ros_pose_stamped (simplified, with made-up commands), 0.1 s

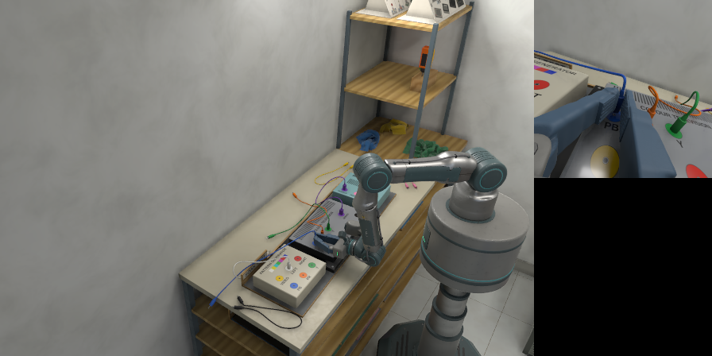R 584 91 91, 95 -29 -14, -29 -96 2, 8. Base. Camera 332 1505 1325, 26 -79 -55, -95 -30 -2
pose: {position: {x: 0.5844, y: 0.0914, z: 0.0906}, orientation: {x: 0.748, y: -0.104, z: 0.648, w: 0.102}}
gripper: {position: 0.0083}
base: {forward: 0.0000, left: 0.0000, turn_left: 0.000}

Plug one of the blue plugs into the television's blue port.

pose: {position: {x: 0.5830, y: 0.0921, z: 0.0823}, orientation: {x: 0.751, y: -0.104, z: 0.644, w: 0.101}}
gripper: {position: 0.0064}
base: {forward: 0.0001, left: 0.0001, turn_left: 0.000}
